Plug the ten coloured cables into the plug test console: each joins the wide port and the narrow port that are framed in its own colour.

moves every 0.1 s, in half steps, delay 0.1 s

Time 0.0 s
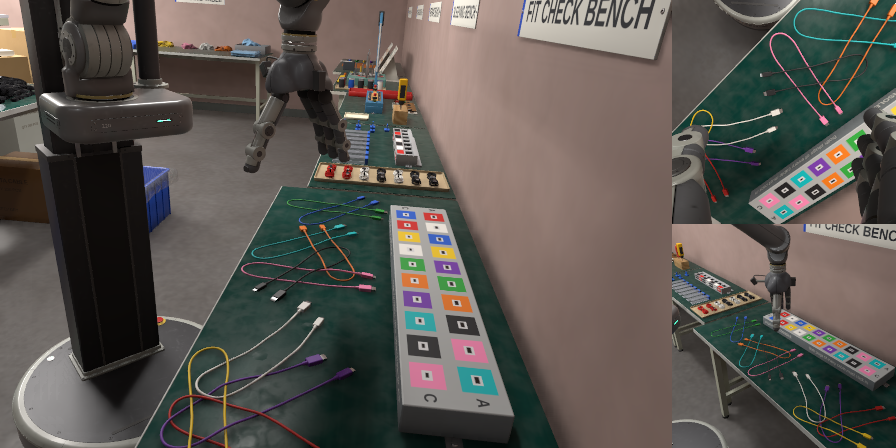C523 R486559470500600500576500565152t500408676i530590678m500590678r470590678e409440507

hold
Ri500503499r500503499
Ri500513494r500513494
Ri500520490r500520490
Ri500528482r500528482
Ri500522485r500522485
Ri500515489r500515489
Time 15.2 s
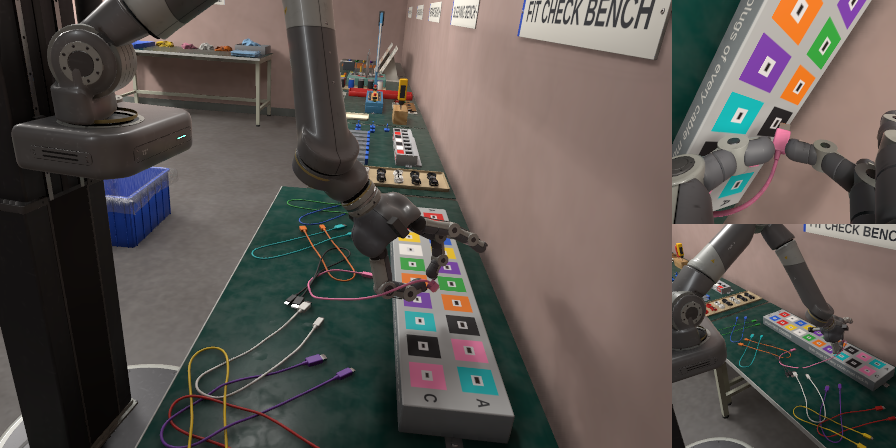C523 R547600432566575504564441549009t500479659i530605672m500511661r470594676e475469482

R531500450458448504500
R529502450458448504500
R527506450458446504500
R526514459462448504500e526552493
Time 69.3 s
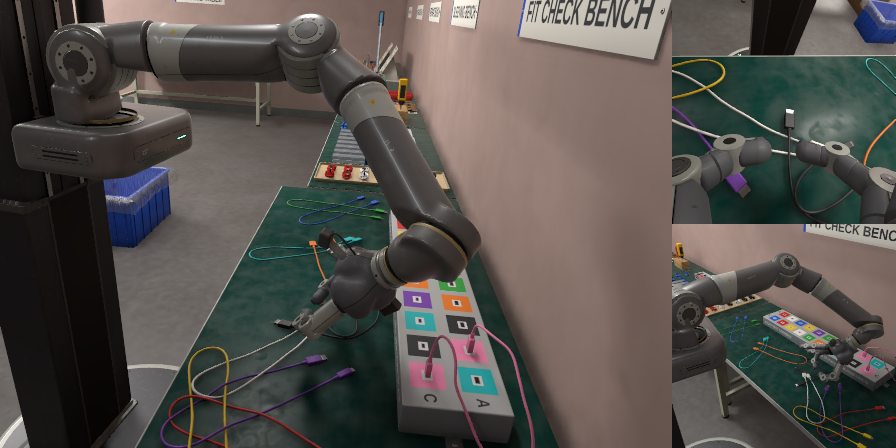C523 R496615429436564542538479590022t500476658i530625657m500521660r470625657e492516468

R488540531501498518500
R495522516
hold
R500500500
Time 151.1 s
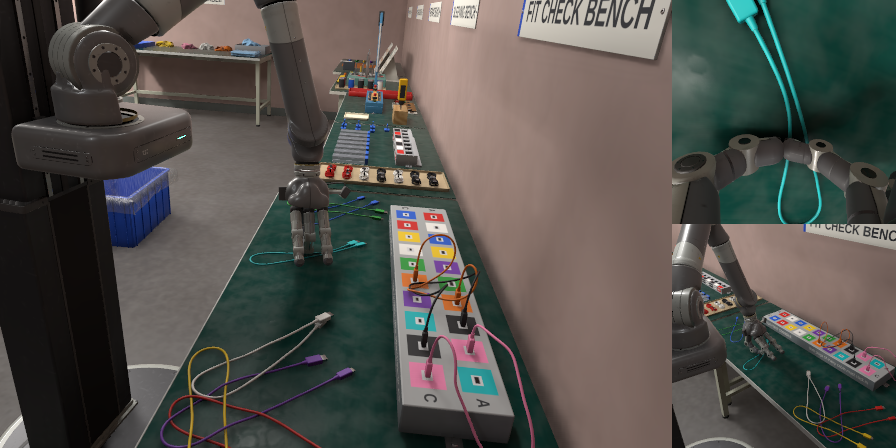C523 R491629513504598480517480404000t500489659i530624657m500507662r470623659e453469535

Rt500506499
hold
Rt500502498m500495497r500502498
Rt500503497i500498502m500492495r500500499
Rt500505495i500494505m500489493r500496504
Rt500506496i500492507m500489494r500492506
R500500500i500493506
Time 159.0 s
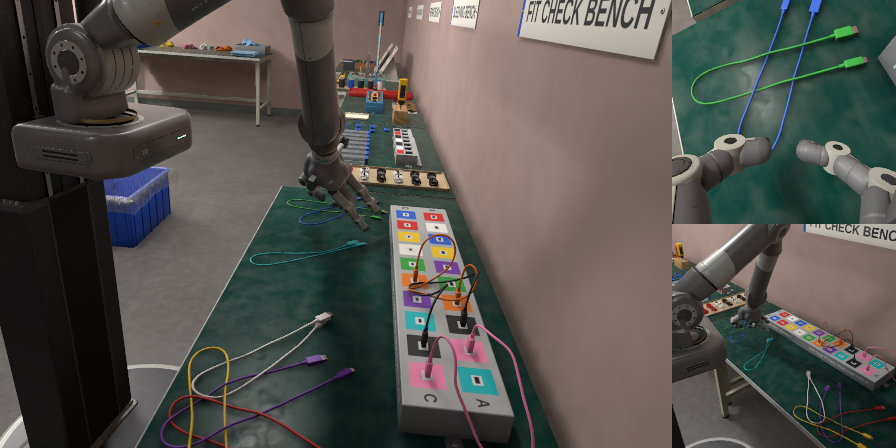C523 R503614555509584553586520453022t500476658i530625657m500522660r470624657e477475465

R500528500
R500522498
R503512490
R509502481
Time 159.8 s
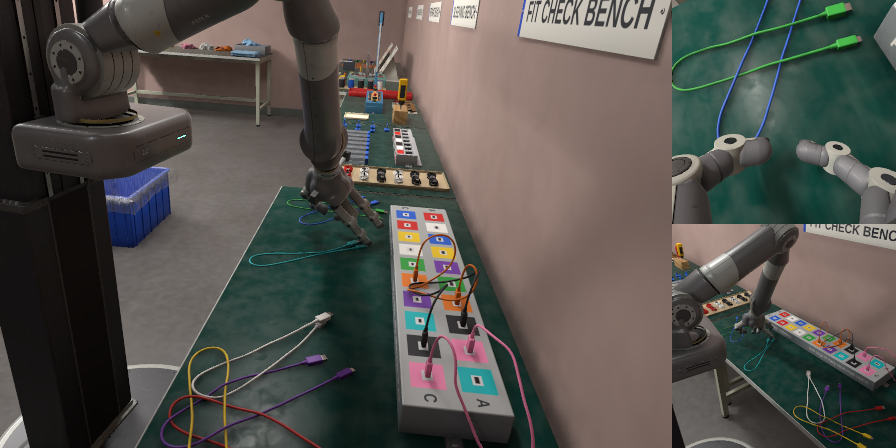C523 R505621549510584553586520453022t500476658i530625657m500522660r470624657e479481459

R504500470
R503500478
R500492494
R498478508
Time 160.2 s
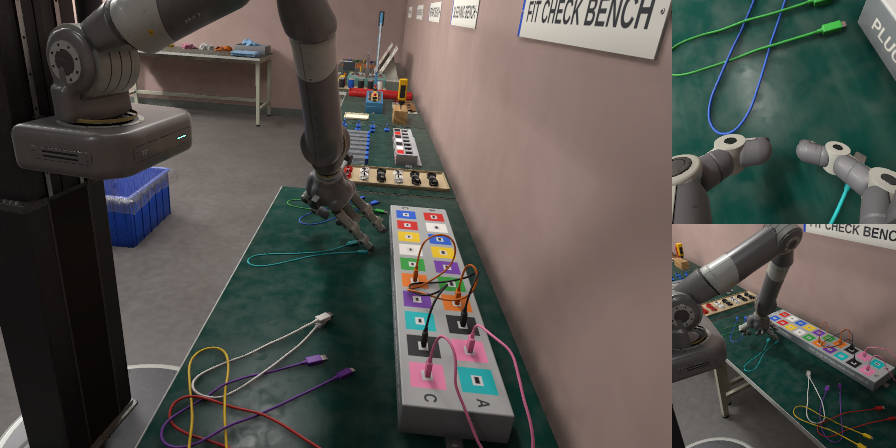C523 R506621542510584553586520453022t500476658i530625657m500522660r470624657e478480454

R499458512
R499446510
R498462504
hold
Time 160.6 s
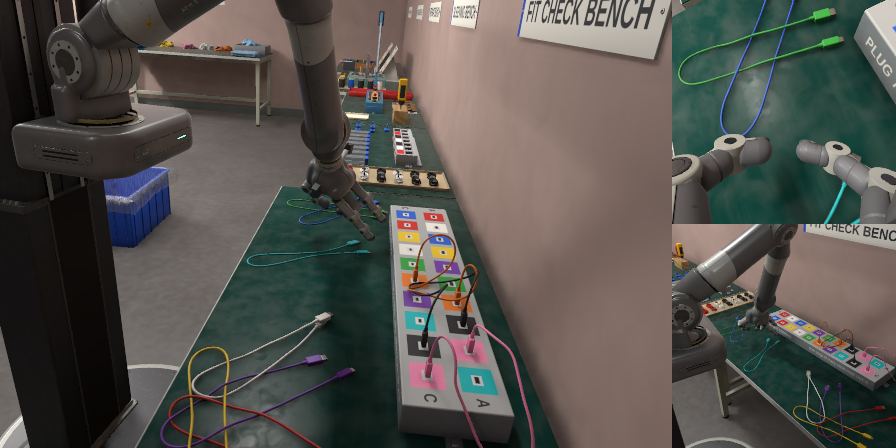C523 R505612543510584553586520453022t500476658i530625657m500522660r470624657e474472457

R502500500
hold
R500496500
R500472496498502500500
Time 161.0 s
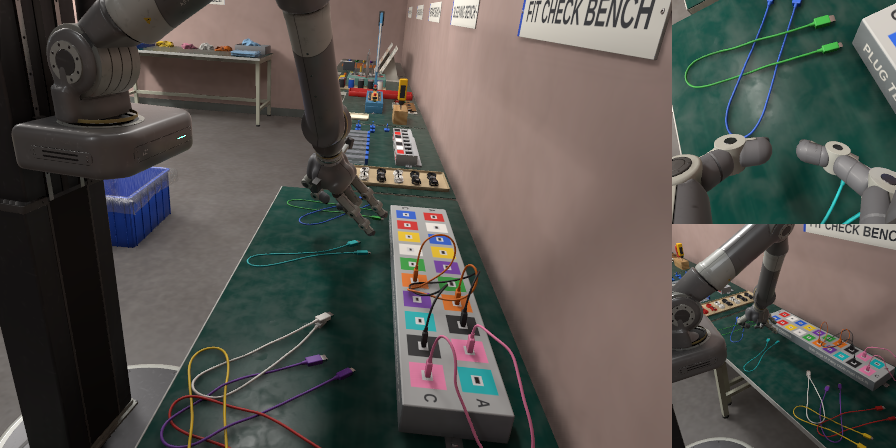C523 R506611543509584553586520453022t500476658i530625657m500522660r470624657e473471458

R501450490494502502500
R501458486486506503500
R503480484480510505500
R507488484476512505500e463450602
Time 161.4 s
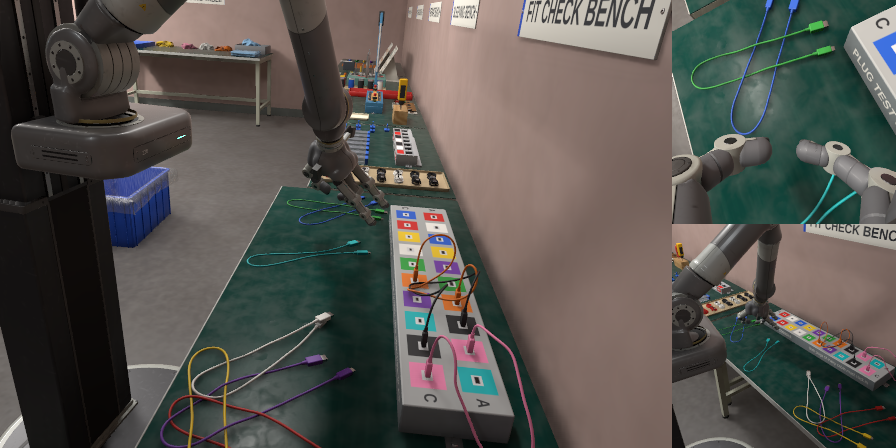C523 R506603541510587549584519450022t500476658i530625657m500522660r470624657e466460466

R509488483476512505500e461458602
R509494480478514497500e464470584
R511510471483518481500
R512526461488522471500
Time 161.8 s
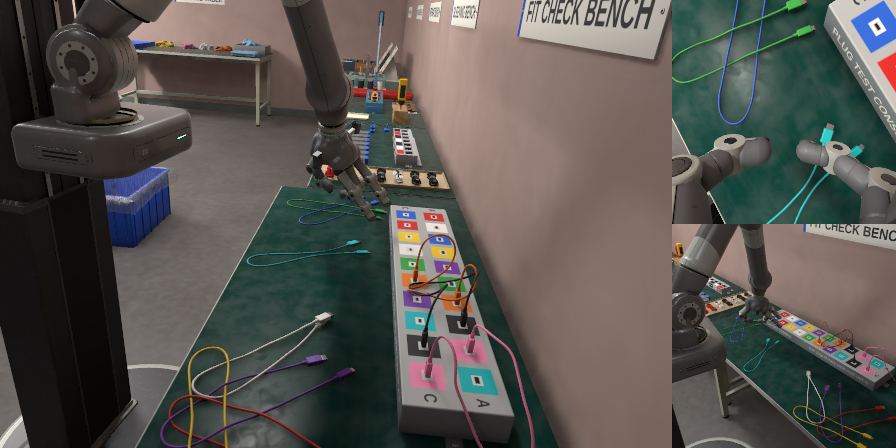C523 R507601537512594533578511439022t500476658i530625657m500522660r470624657e458451485

R510532459492520466500
R504530468500516468500e539534444
R503526478508512470500e548548423
R503522484514508469500e552562419
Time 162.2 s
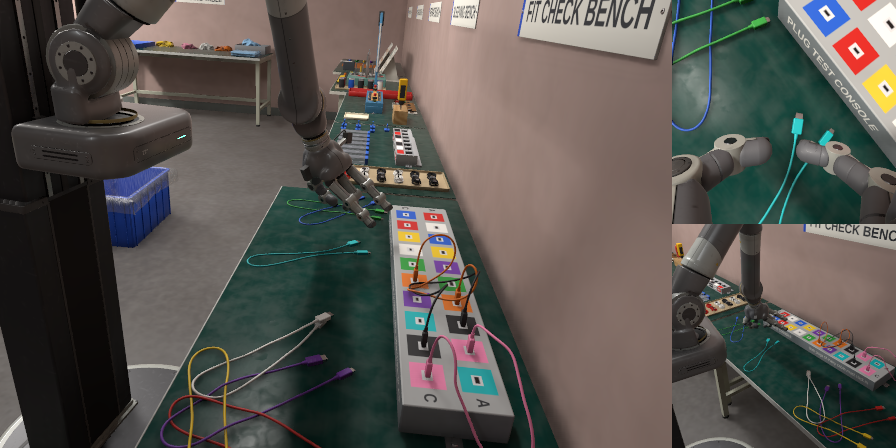C523 R510607529537589525569491428022t500477658i530625657m500522660r470624657e462455479

R503524486514508469500e554576423
R501526488518510469500e558596421
R501530488520510467500e560612429
R501530488522508467500e555618449
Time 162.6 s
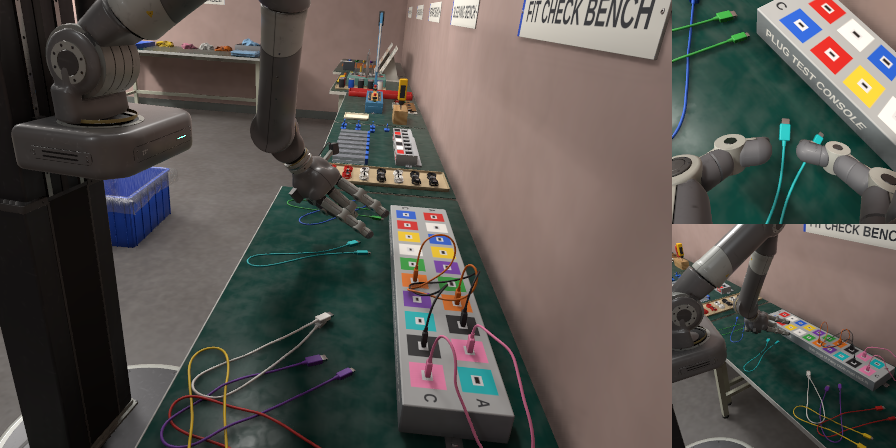C523 R512613525561573531559484421022t500477658i530625657m500522660r470624657e477477459

R499536490520508471500e548618461
R500542492515506479500
R500532494509504487500
R498514498
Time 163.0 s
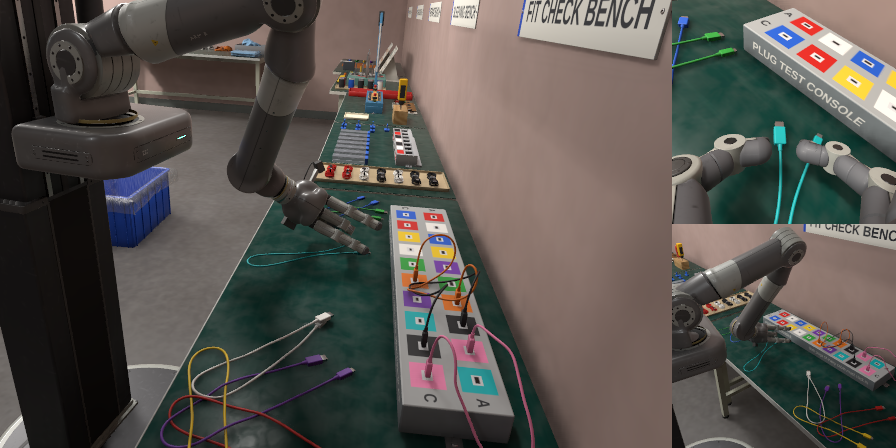C523 R512619524574557535553484417022t500477658i530625657m500522660r470624657e484495454

hold
hold
R512506503
R522512509498502502500
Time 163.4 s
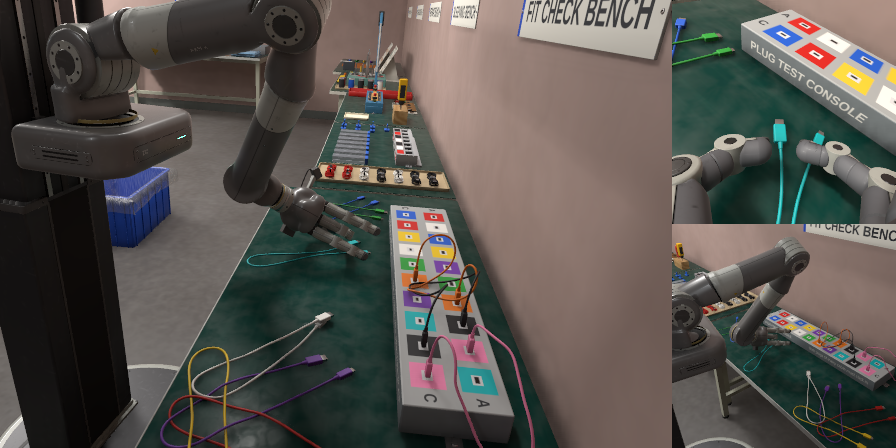C523 R512621524575555536552484416022t500477658i530625657m500522660r470624657e485500452

R523518511498506504500
R519520509498508504500
R512518507
R506518504500502502500
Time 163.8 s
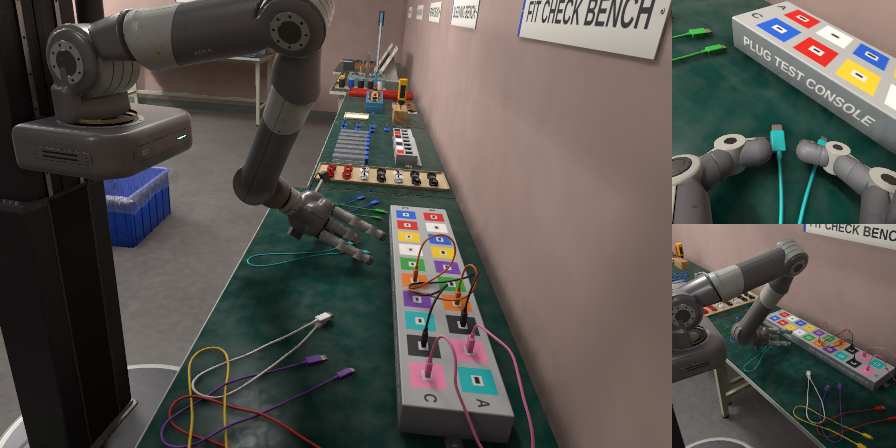C523 R517625525575557533549484414022t500477658i530625657m500522660r470624657e486501455

R502516500
R500510500
R500506500
hold
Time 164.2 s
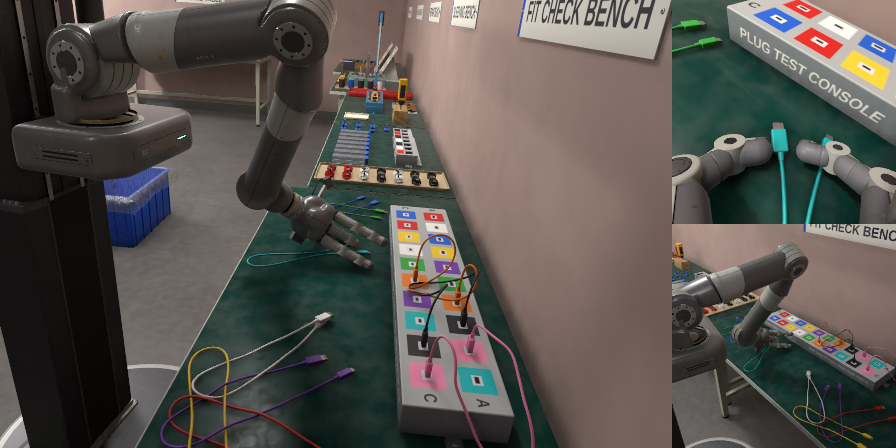C523 R518628526575557532548485414022t500477657i530625657m500522660r470624657e487504456

Rt500499501
R500502500t500503501m500495500
Rt500504501
Rt500505500m500495500
Rm500495500
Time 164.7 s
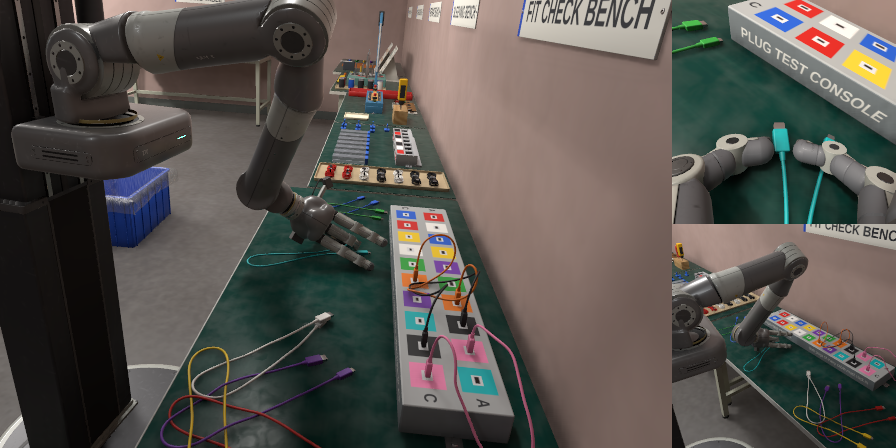C523 R517628526575558532549485414016t500479658i530625657m500518660r470624657e487504456

Rt500504500m500495500
R502502498498500498500t500504500m500495500
Rt500504500m500495500
Rt500500499m500497498
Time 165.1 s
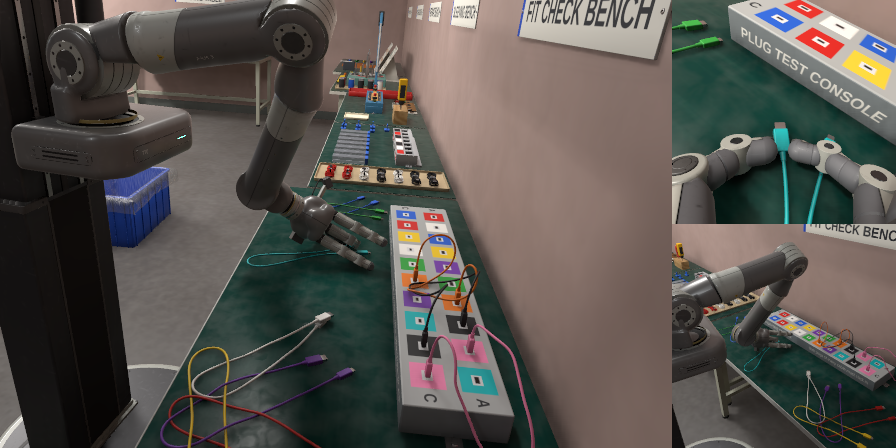C523 R517628526575557532549485414009t500482659i530625657m500514661r470624657e487505456

Rt500502497i500496504m500494496r500496504
Rt500504496i500493506m500492494r500493506
Ri500493506m500492495r500493506
Rt500506498i500492506m500491496r500492506
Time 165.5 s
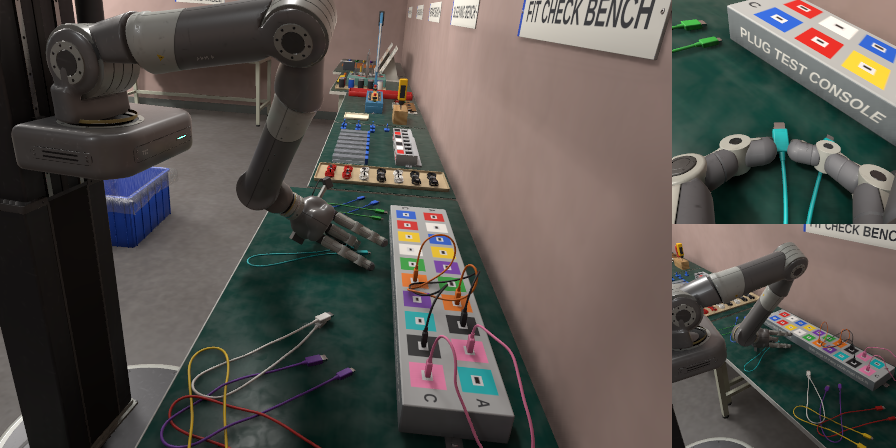C523 R518628526575557532548484414009t500481658i530620661m500514660r470621661e487505456

Ri500492506r500492506
Ri500492506r500492506
Ri500492505r500492506
R500498500t500507496i500492505m500489494r500492506
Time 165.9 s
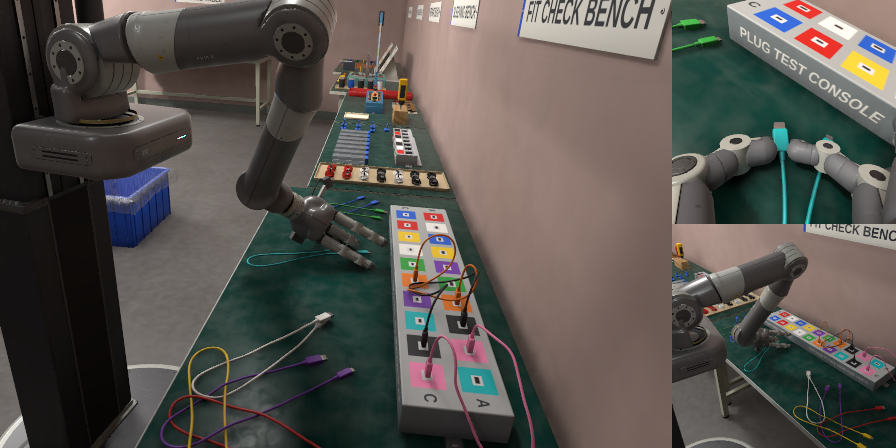C523 R518628526576557531548484414009t500481659i530611668m500513661r470617663e487505456

R500472500t500512493m500482489
R506440502t500517489i500493504m500475482r500492505
R522416499498492500500t500516490i500493503m500477484r500493504
R537412488494486498500t500513492i500493504m500481488r500492505
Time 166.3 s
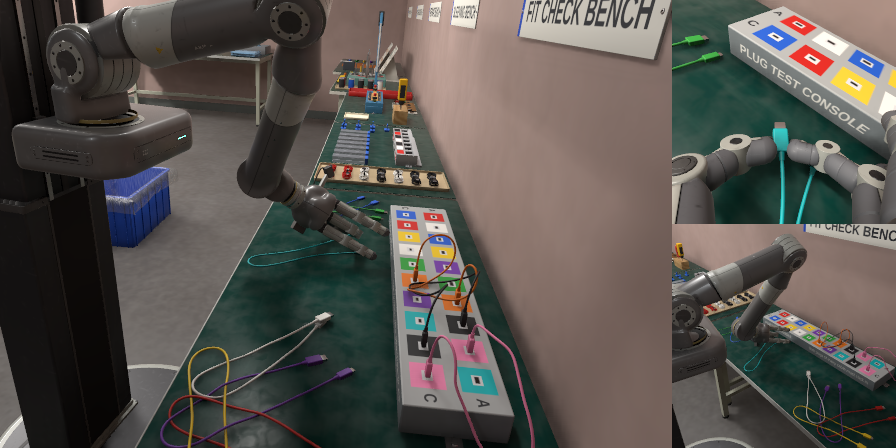C523 R519619526575558532549484414009t500481659i530603672m500513660r470608669e485497456

R527436450492478496500i500493503m500482489r500492505
R503468412490470495500t500510494i500493503m500487493r500492504e443432439
R472490389490470495500t500511493i500496501m500485491r500496502
R450502386490474495500t500513492m500482489
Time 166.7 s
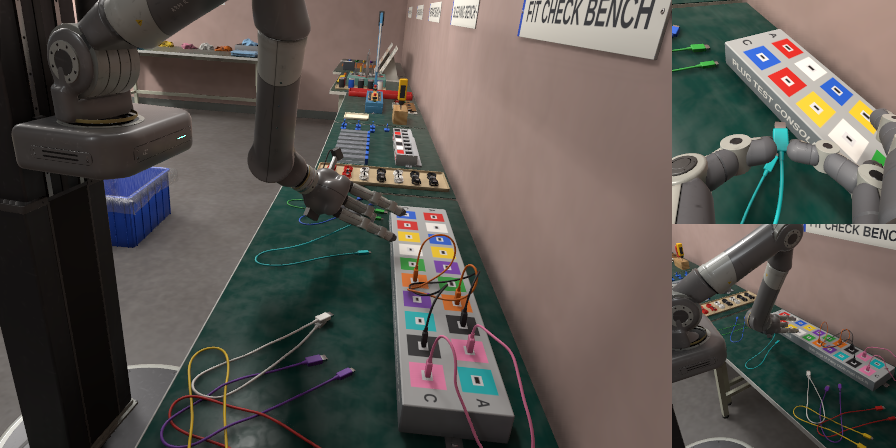C523 R522607513570558541563476426009t500481659i530594676m500513660r470599675e474476450

R438504391492478494500t500514491m500480487r500498501
R434502395492480494500t500516490m500477486e444484433
R432498395492480494500t500518489m500475484e443480445
R430494398492478492500t500518488m500474483e441478449
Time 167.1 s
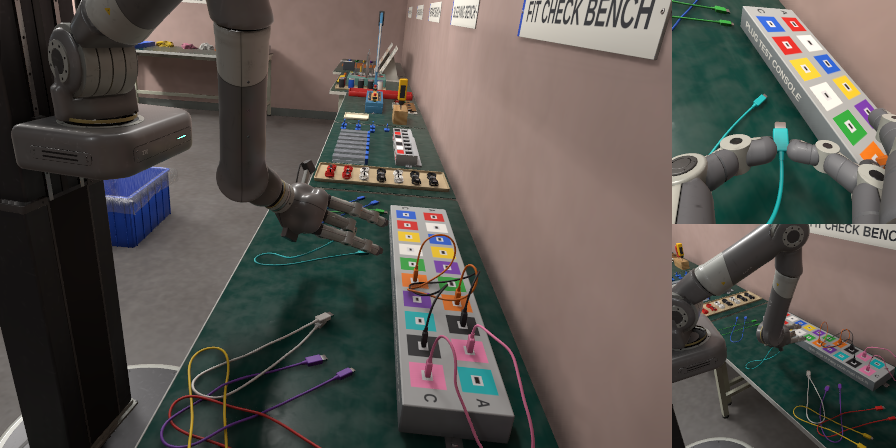C523 R508607489565558548573468440008t500481659i530594676m500513660r470597676e461472433

R429490400490478493500r500499500
R429486402490478493500
R431480402489476491500
R433476399487474489500r500499500
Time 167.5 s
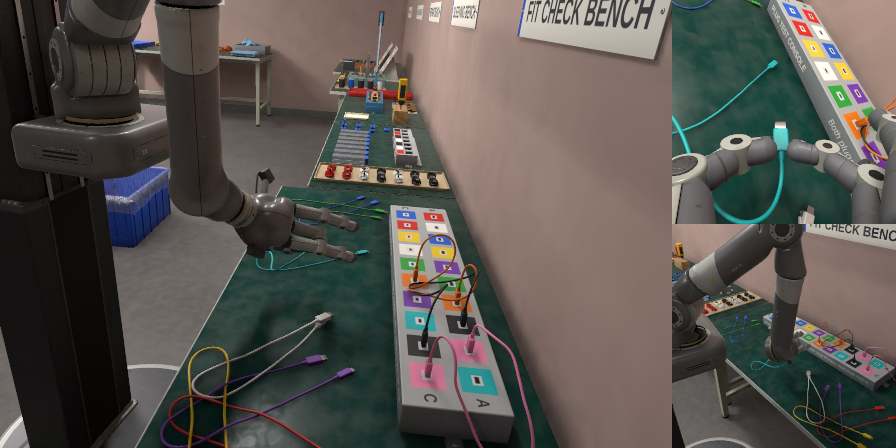C523 R492604466561558554579458456008t500481659i530594676m500513661r470596676e448466423

R437474399483472487500
R441470401481470483500
R445468405479466479500
R447468405477464477500
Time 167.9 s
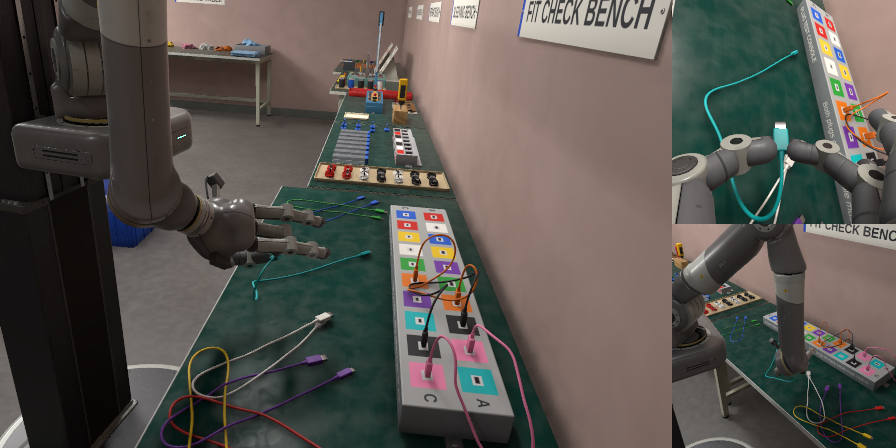C523 R478598444556559558580444481008t500481659i530594676m500513661r470595676e436460421

R455474402473464475500
R465480398471466474500
R476488391471468476500
R484494387471470478500
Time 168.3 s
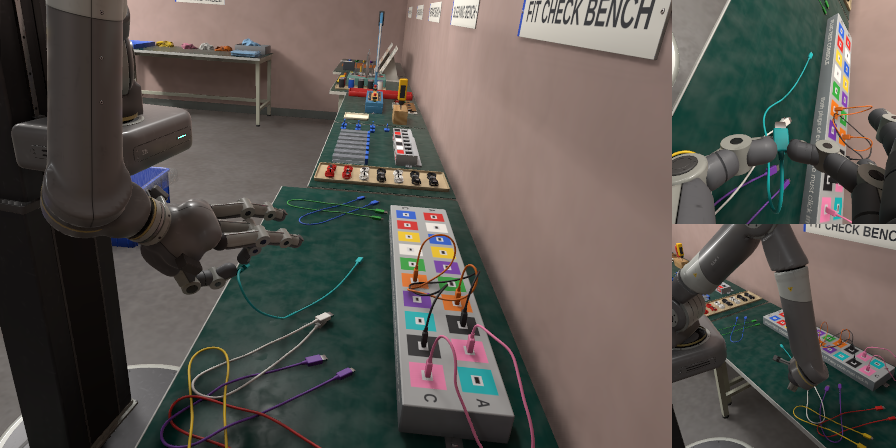C523 R468593422551562559569429515008t500481659i530594676m500513661r470595676e429458419

R490496384471474478500
R492498384471478478500
R498496386469478478500
R510494391465478478500
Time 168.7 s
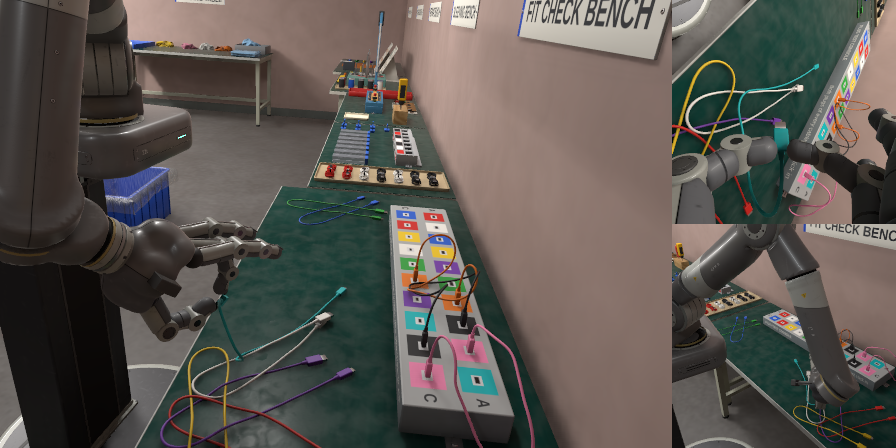C523 R465592396551566555550425544008t500481659i530594676m500513661r470595676e426463412

R539486414461478478500
R571478444457478478500
R597470481457480480500
R611466508461484484500
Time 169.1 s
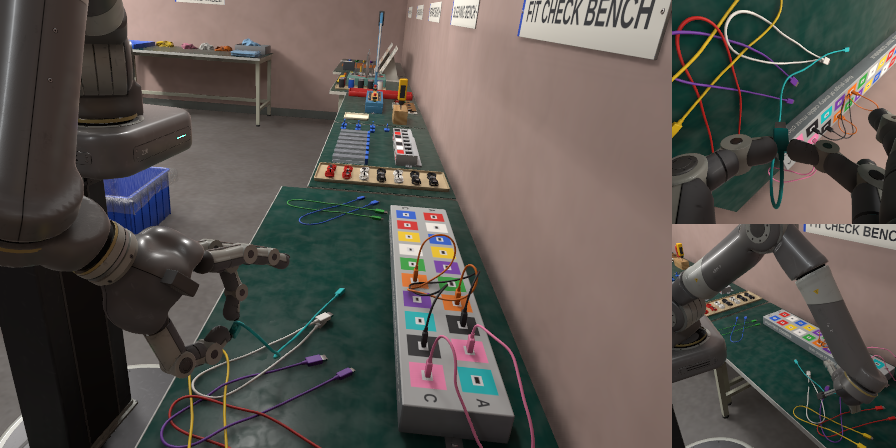C523 R476588378554572544527436572008t500481659i530594676m500513661r470595676e427465411

R615466524465486486500
R616468530467488488500
R616468530467490490500
R614468530470492492500
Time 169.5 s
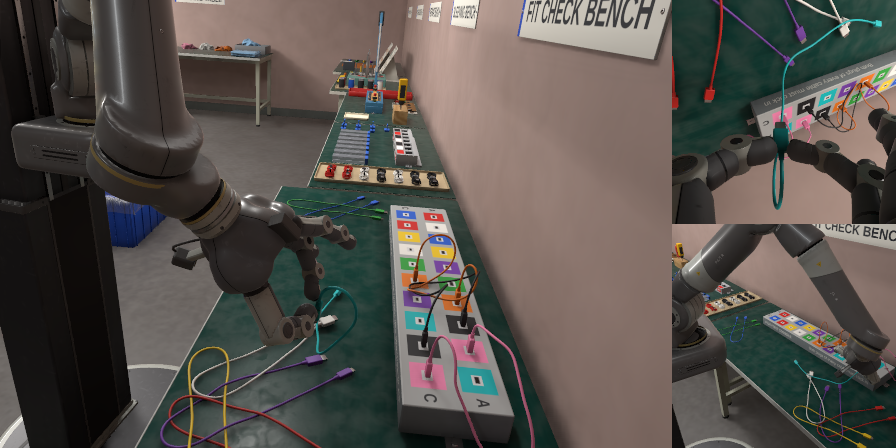C523 R502581383557576530512456589008t500481659i530594676m500513661r470595676e434457423

R616472530470492492500
R618480530470492494500
R616502528472494495500
R610530526476496495500
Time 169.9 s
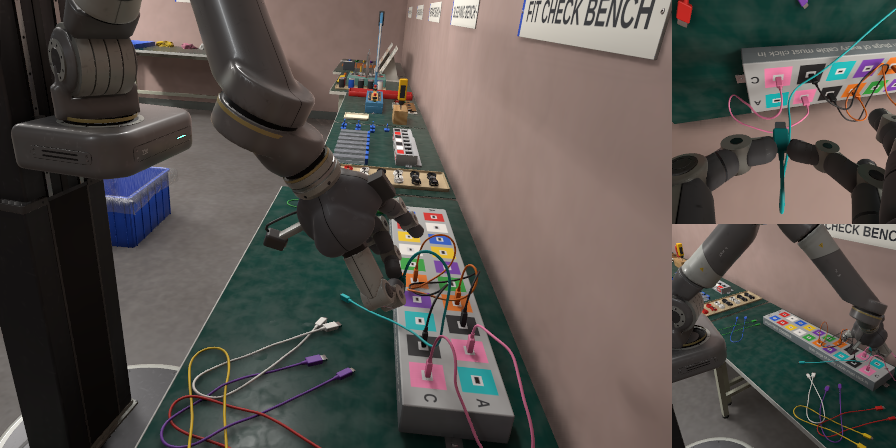C523 R531577390559579515503479598008t500481659i530594676m500513661r470595676e445455436

R597562519480496497500e554544497
R581586514486498497500
R567598508
R556598507
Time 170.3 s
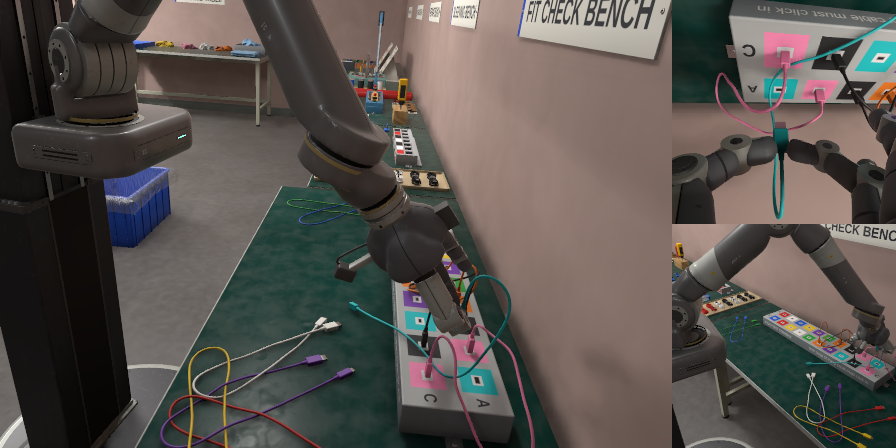C523 R549591393560579508500490599008t500481659i530594676m500513661r470595676e455463435

R544584506t500519488m500473482
R532564504
R516536501
R504514500498500500500
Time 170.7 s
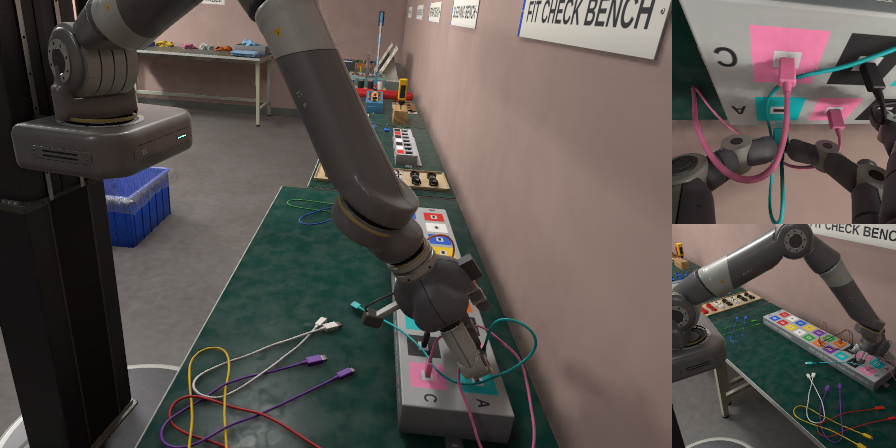C523 R558608394561579508501489599008t500481659i530595675m500513661r470595676e465479430

hold
hold
hold
hold
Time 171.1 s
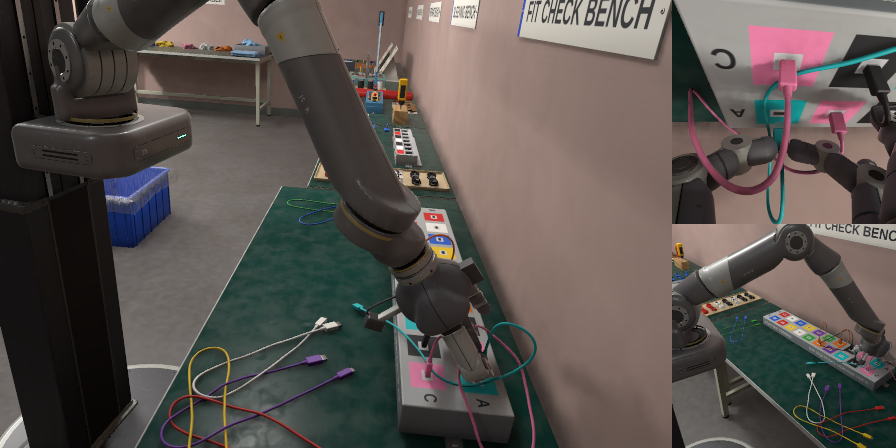C523 R558608394560579508500490599008t500481659i530596675m500513661r470595676e465479430

hold
hold
hold
hold
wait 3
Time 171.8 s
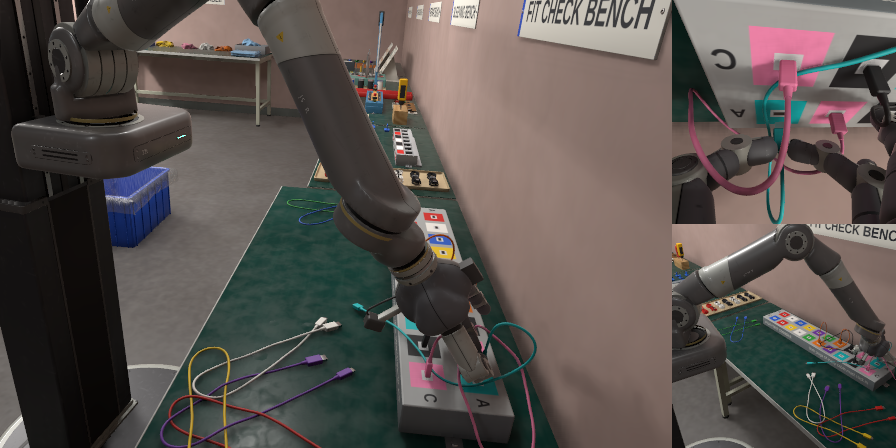C523 R558608394560579508500490599008t500481659i530596675m500513661r470595676e465479430

hold
hold
hold
hold
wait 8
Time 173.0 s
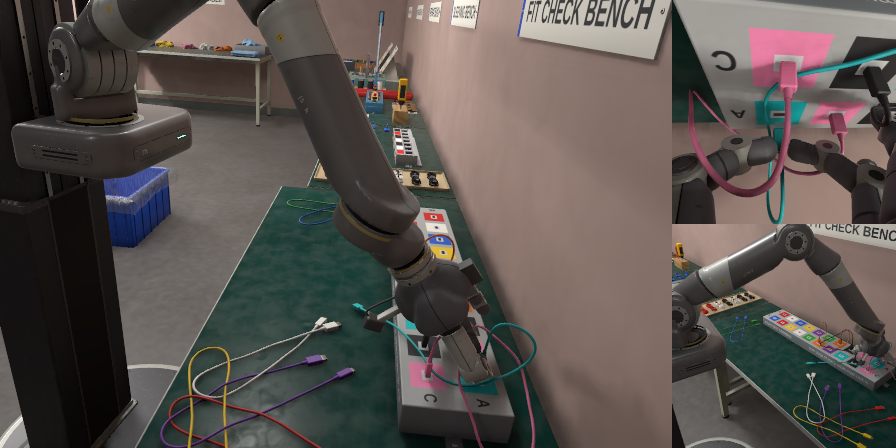C523 R558608394560579508500490599008t500481659i530595675m500513661r470595676e465479430

hold
hold
hold
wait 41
R500504500496504504500
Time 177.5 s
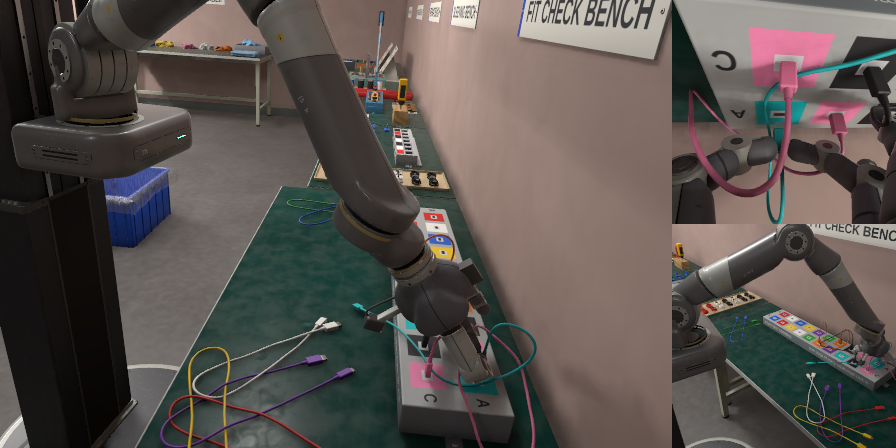C523 R558608394560579508500490599008t500481659i530595675m500513661r470595676e465479430

R500508500495506510500
R502508502
R502508500
R500508498498500500500
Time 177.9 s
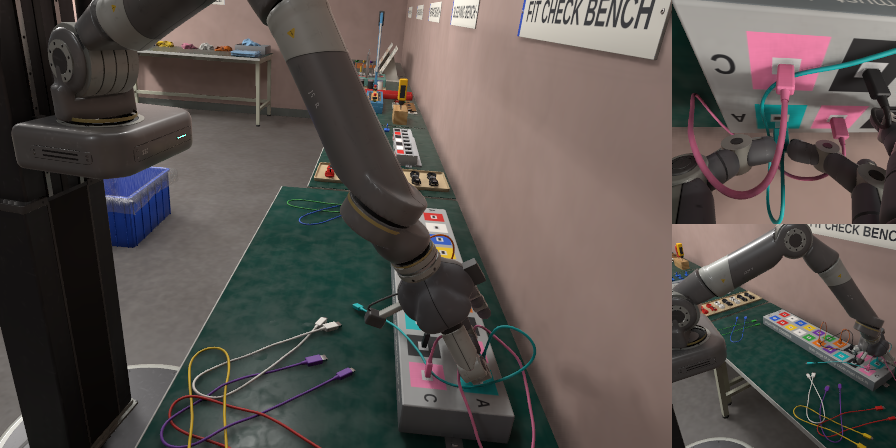C523 R558609394557582505503492600008t500481659i530595675m500513661r470595676e467479434

R500508500
R500508502
R500508500
R500508498
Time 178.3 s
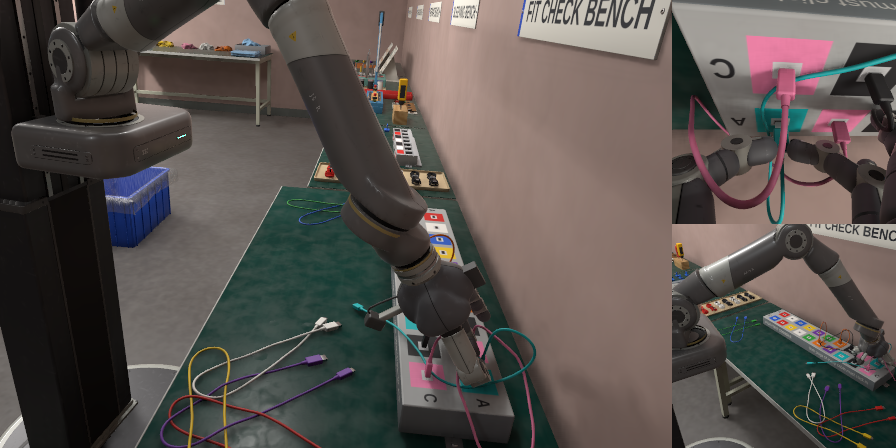C523 R558610394556582505503492600008t500481659i530596675m500513661r470595676e468480434

hold
hold
R500502500
R500498498498502498500
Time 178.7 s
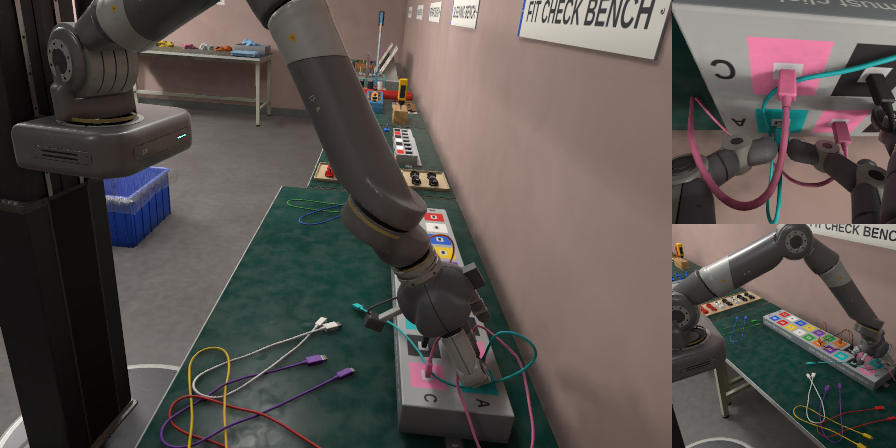C523 R558610394556582505503492600008t500481660i530596675m500513661r470595676e468480433

R500496496500506492500
R498498496499508486500
R498502496499506490500
R500504498
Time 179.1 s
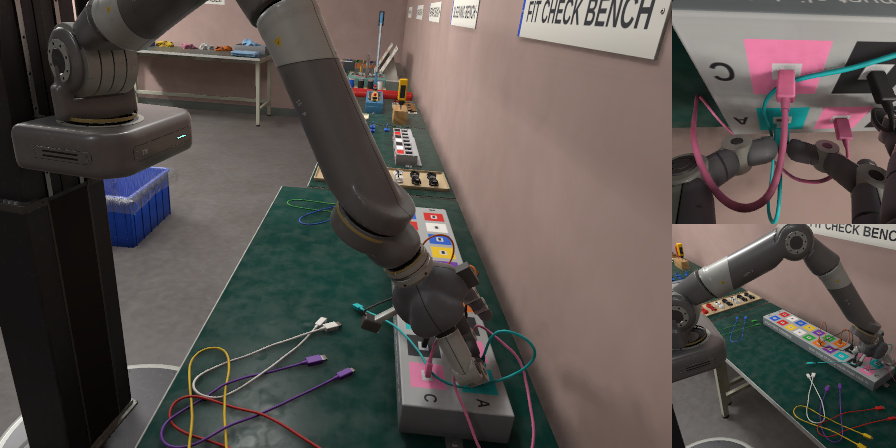C523 R557610393562579502507491599008t500481660i530596675m500513661r470595676e464479429

R502508500
R502508500
R502510500
R502510500
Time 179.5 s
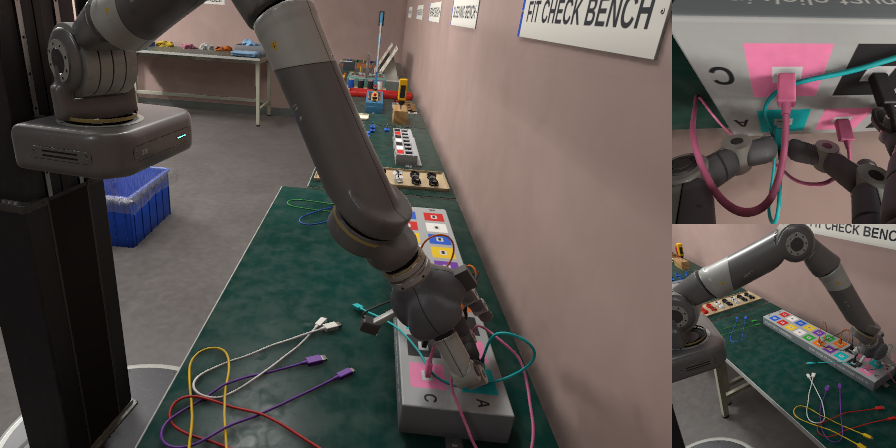C523 R557610393562579503508491599008t500481660i530596675m500513661r470595676e464480429

hold
hold
hold
hold
hold
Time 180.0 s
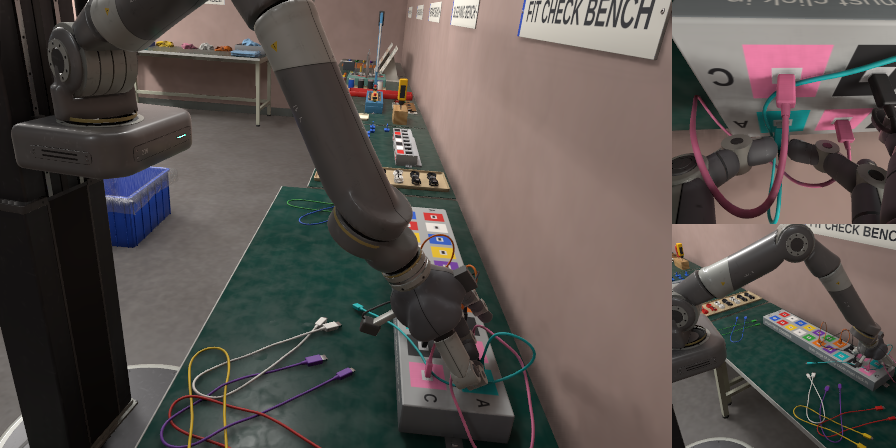C523 R557611393561579503507490599008t500481660i530596675m500513661r470595676e464480429

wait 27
R504508500
R506510500
hold
hold
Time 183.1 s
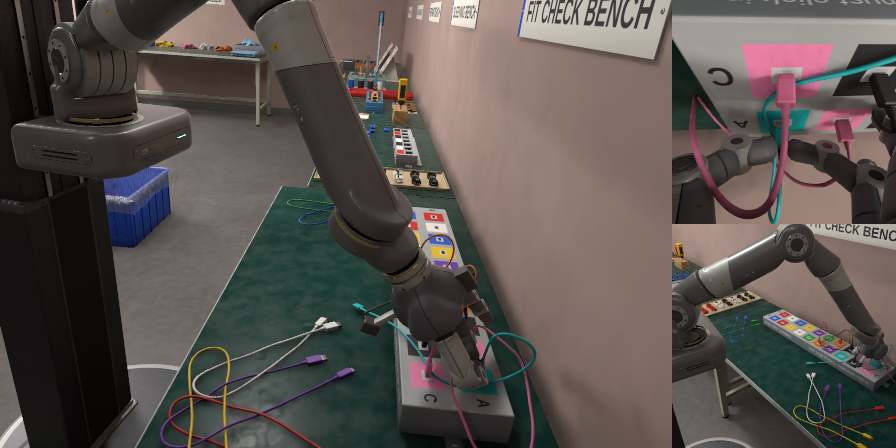C523 R557611394561579503507490599008t500481660i530596675m500513661r470595676e465480429

R502512500
hold
hold
hold
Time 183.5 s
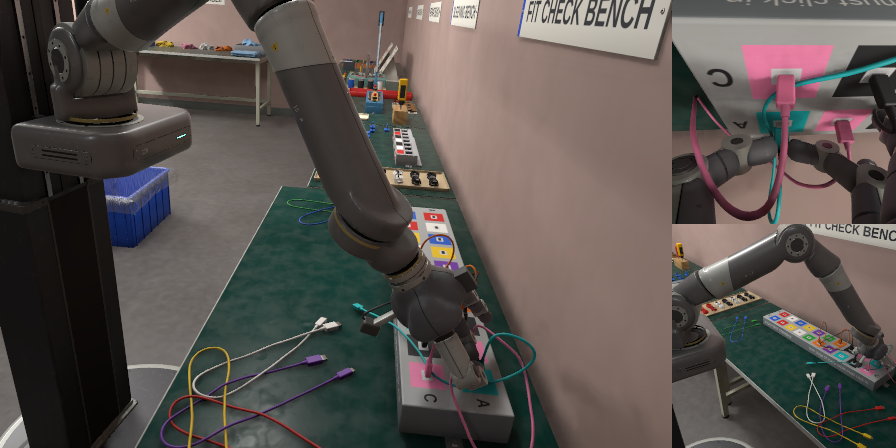C523 R557611394561579503507490599008t500481660i530597675m500513661r470595676e465480429

R502514498496502500500t500523484i500498502m500467475
R504518498496500502500t500524483m500465473
R506522500500498504500
R506526502504496504500t500525483
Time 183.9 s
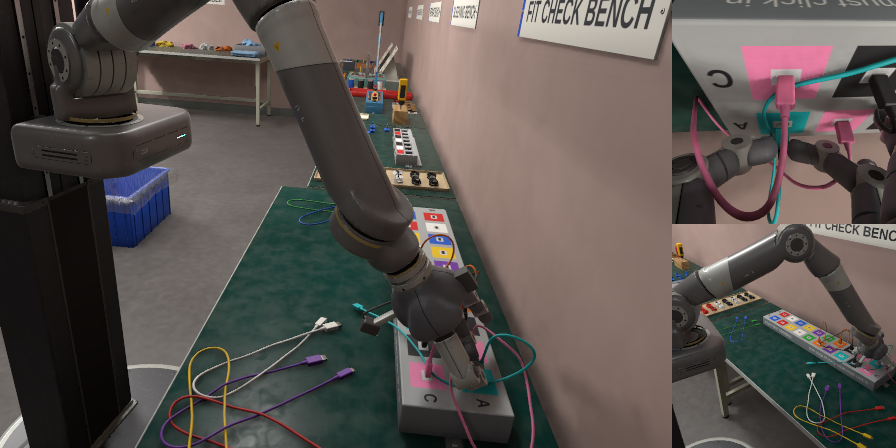C523 R557611394561580503507490599008t500481660i530599674m500513661r470595676e465481430

R504528504504494502500
R502530506504494500500
R502532508
R505534510500496500500
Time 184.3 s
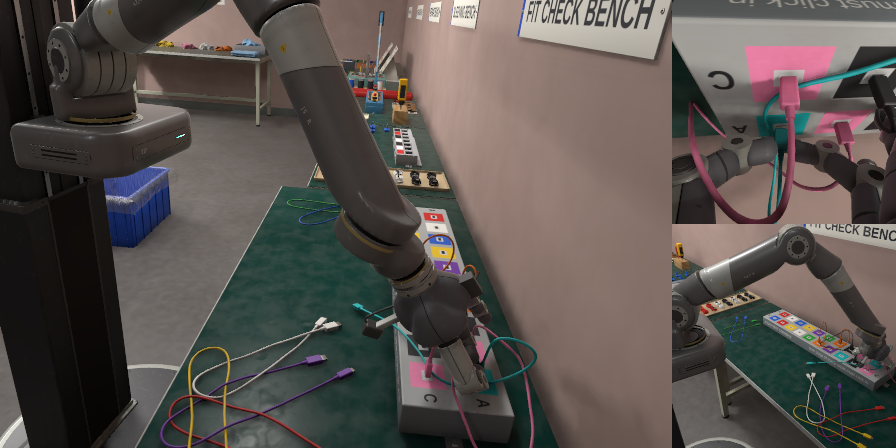C523 R558612393559580509505485599008t500482659i530599674m500513661r470595676e467483429

hold
R505530510500498500500
R503522510
R502514508
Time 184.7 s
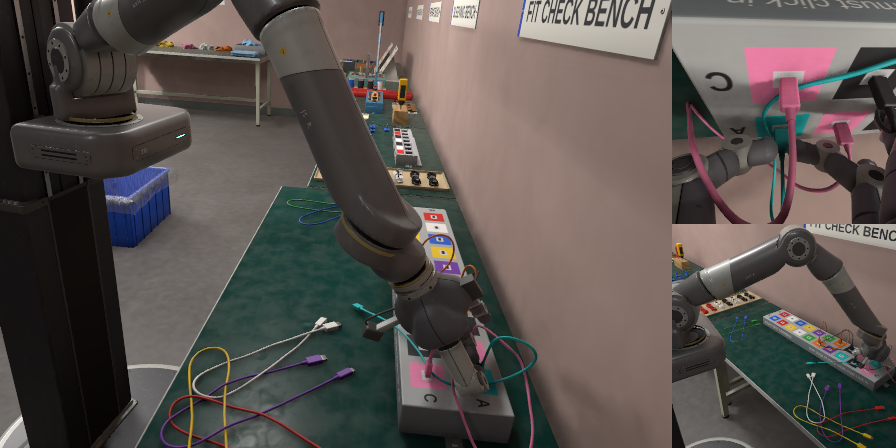C523 R558612394559580510504484599008t500482659i530599674m500513661r470595676e467484429

hold
R504514508
hold
hold
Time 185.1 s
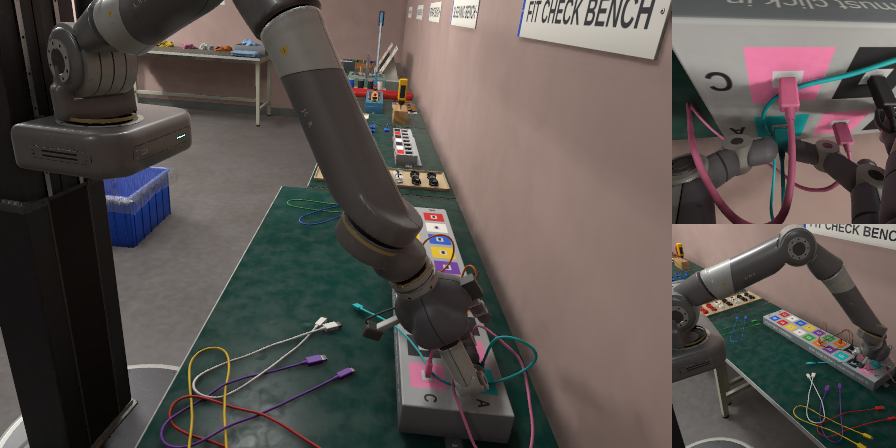C523 R558612394559580511504484599008t500482659i530599674m500513662r470595676e467483429

hold
R502514506
hold
hold
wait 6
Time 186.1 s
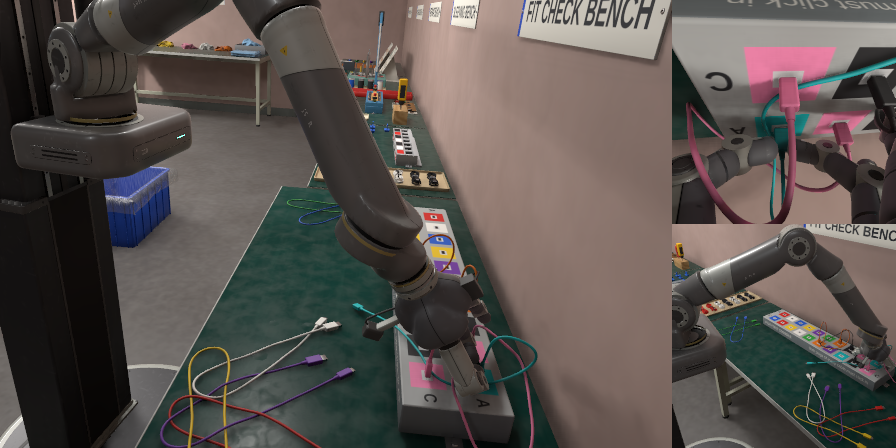C523 R558612394559580511504484599008t500482659i530599674m500513662r470595676e467483429

R502508504
R500504500t500518488i500504498m500473480r500508496
R498504500t500505495i500516490m500492492r500520489
R496504500t500496499i500521486m500506498r500522487
R494504500t500494499i500517488m500508498r500520487
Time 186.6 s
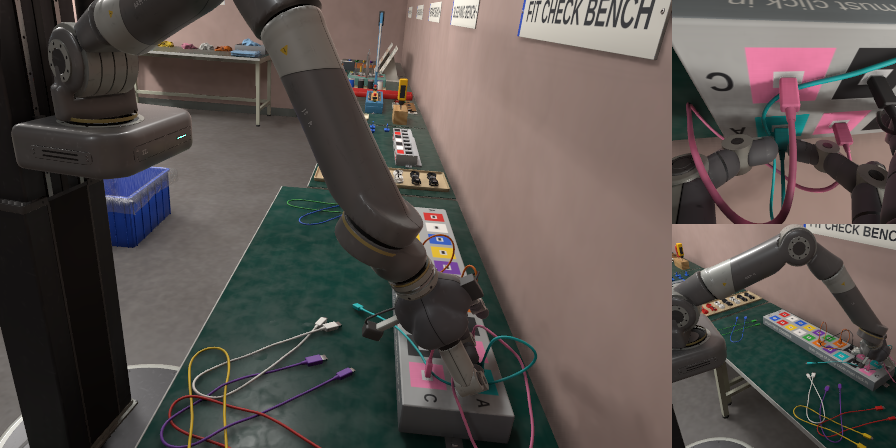C523 R557612394558580511504484599008t500482659i530608669m500513661r470607670e467483429

Rt500494499i500515488m500509499r500514489
R506498500498502502500t500496500i500513489m500505501
R512496499498504504500t500499500i500506495
R514498501498506506500i500500501r500503497
